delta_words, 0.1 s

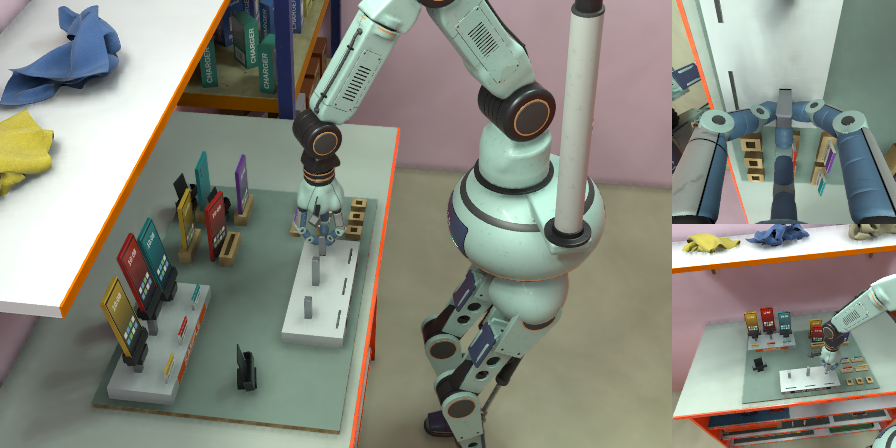R -27 1151 1364, 3 100 1, -81 2 59, 13, tips 0 -14 146, 12 8 146, -14 8 147. Base. Camera 1231, 0 63 77, 100 0 0

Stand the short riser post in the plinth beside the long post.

R down 4 close 13t500506498i494492496m500500500 B500500500
